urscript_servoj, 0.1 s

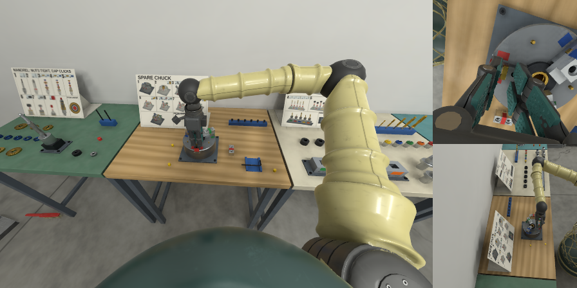R joints 108 39 80 119 -78 -84 8, 611 -59 973, 0 0 -100, 94 -34 0, 20. Torso joints 576. Base. Head -15 45. Camera 129 -21 1427, 68 -18 -71, -26 -97 0
servoj([1.8786, 0.6810, 1.3878, 2.0809, -1.3571, -1.4641, 0.1403])
rq_move(210)
set_torso([0.576])
set_base([0.000, 0.000, 0.0000])
set_head([-0.2610, 0.7847])

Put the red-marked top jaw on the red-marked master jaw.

servoj([1.9224, 0.7117, 1.3781, 2.0902, -1.3305, -1.4736, 0.2722])
rq_move(190)
set_base([0.000, 0.000, 0.0001])
set_head([-0.2593, 0.7842])
